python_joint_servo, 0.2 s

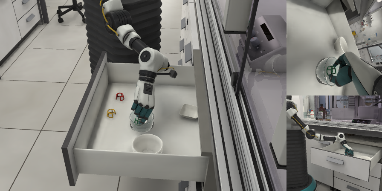R joints 38 6 49 -34 -60 32, 598 -389 38, -19 -32 -93, 86 -50 0, 14, tips 15 27 124, 15 69 125, 6 44 66, -10 42 59, -21 40 54. Torso joints 281. Camera 1294 -947 776, -63 52 -58, 64 77 -1
arm.servo_j([0.666, 0.097, 0.860, -0.587, -1.052, 0.559])
arm.gripper.move(0.014)
arm.move_thumb(0.015, 0.027, 0.124)
arm.move_index(0.015, 0.069, 0.125)
arm.move_middle(0.006, 0.044, 0.066)
arm.move_ring(-0.010, 0.042, 0.059)
arm.move_little(-0.021, 0.040, 0.054)
torso.move(0.281)

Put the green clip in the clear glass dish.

arm.servo_j([0.669, 0.096, 0.816, -0.602, -1.016, 0.587])
arm.gripper.move(0.000)
arm.move_thumb(0.015, 0.032, 0.123)
arm.move_index(0.015, 0.064, 0.124)
